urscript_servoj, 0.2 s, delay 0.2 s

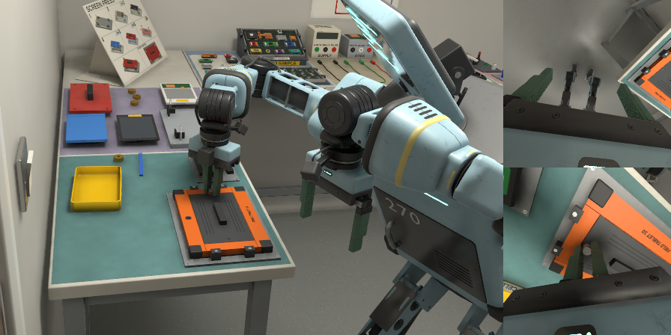R joints -11 95 50 128 97 -94 -161, 374 -398 43, 0 0 -100, -39 92 0, 14. L joints 148 19 -86 99 -63 97 -97, 431 34 192, 0 0 -100, 0 -100 0, 110. Torso joints 331. Base. Camera 1082 621 713, -56 -70 -44, -80 59 8
servoj([-0.1870, 1.6620, 0.8806, 2.2366, 1.7007, -1.6326, -2.8110]) # right
rq_move(222) # right
servoj([2.5903, 0.3307, -1.5087, 1.7349, -1.1058, 1.6982, -1.6925]) # left
rq_move(0) # left
set_torso([0.331])
set_base([0.000, 0.000, 0.0000])

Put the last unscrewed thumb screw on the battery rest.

servoj([-0.1052, 1.5669, 0.9191, 2.2524, 1.7271, -1.7683, -2.6114]) # right
rq_move(255) # right
servoj([2.5912, 0.3292, -1.5085, 1.7353, -1.1052, 1.6983, -1.6907]) # left
